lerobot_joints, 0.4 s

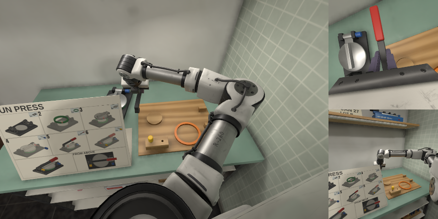R joints 64 96 -89 112 70 -79 -107, 795 -101 135, 43 -17 -88, -37 -93 0, 18. Torso joints 620. Base. Camera 244 -27 609, 62 -23 -75, -35 -94 0
{"j1.pos": 63.8, "j2.pos": 96.5, "j3.pos": -89.5, "j4.pos": 111.7, "j5.pos": 69.6, "j6.pos": -78.9, "j7.pos": -107.5, "grip.pos": 16, "t1.pos": 619.9, "forward.pos": 0.0, "left.pos": 0.0, "turn_left.pos": 0.0}

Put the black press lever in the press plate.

{"j1.pos": 46.9, "j2.pos": 96.6, "j3.pos": -91.1, "j4.pos": 100.3, "j5.pos": 68.7, "j6.pos": -82.2, "j7.pos": -100.3, "grip.pos": 0, "t1.pos": 620.2, "forward.pos": 0.0, "left.pos": 0.0, "turn_left.pos": 0.0}
